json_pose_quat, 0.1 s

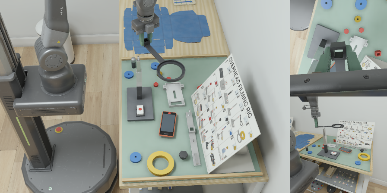R 459 77 283, 0 1 -100, 88 48 1, 27. Base. Camera 411 -1125 1285, 2 66 -75, 100 -4 -1
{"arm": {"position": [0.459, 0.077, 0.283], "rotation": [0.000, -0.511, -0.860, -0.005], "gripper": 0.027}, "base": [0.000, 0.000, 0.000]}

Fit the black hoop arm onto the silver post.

{"arm": {"position": [0.446, 0.044, 0.324], "rotation": [0.000, -0.601, -0.799, 0.001], "gripper": 0.000}}
